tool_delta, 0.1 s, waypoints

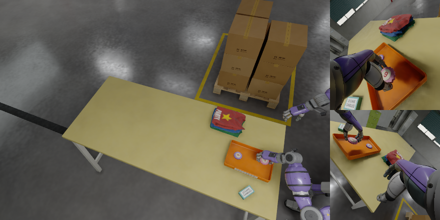R 805 1259 819, 0 100 0, -100 0 4, 59, tips 15 10 125, 21 84 125, 4 84 126, -13 84 122. L 585 1350 567, 0 100 -1, 80 -1 -60, 51, tips 15 -14 125, 21 -81 126, 4 -80 126, -12 -75 122. Base. Camera 1432, -4 80 60, 100 5 0

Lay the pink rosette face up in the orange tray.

R500500500500500498501t500501500i500499500r500499500 L513494504501500498497t500498500i500502500m500500500r500499500 B500500500
